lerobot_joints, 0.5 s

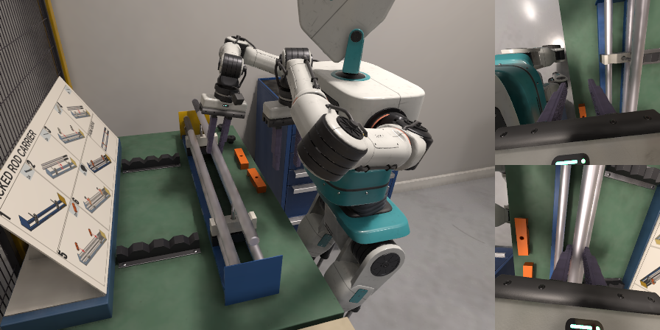R joints 105 37 -89 117 -87 91 -13, 424 -116 166, 21 1 -98, 98 5 21, 24. L joints 110 32 -74 129 119 -99 16, 265 94 221, 0 0 -100, 100 8 0, 48. Torso joints 353. Base. Camera 544 814 670, -20 -83 -51, -97 23 2
{"right_j1.pos": 105.1, "right_j2.pos": 36.7, "right_j3.pos": -88.8, "right_j4.pos": 116.7, "right_j5.pos": -86.5, "right_j6.pos": 91.0, "right_j7.pos": -12.7, "right_grip.pos": 19, "left_j1.pos": 109.6, "left_j2.pos": 31.7, "left_j3.pos": -74.5, "left_j4.pos": 128.5, "left_j5.pos": 119.5, "left_j6.pos": -98.6, "left_j7.pos": 16.3, "left_grip.pos": 37, "t1.pos": 352.7, "forward.pos": 0.0, "left.pos": 0.0, "turn_left.pos": 0.0}

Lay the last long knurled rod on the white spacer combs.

{"right_j1.pos": 104.0, "right_j2.pos": 38.0, "right_j3.pos": -89.0, "right_j4.pos": 122.6, "right_j5.pos": -85.9, "right_j6.pos": 90.9, "right_j7.pos": -8.7, "right_grip.pos": 0, "left_j1.pos": 109.7, "left_j2.pos": 31.8, "left_j3.pos": -74.4, "left_j4.pos": 128.8, "left_j5.pos": 119.5, "left_j6.pos": -98.6, "left_j7.pos": 16.5, "left_grip.pos": 37, "t1.pos": 353.2, "forward.pos": 0.0, "left.pos": 0.0, "turn_left.pos": 0.0}
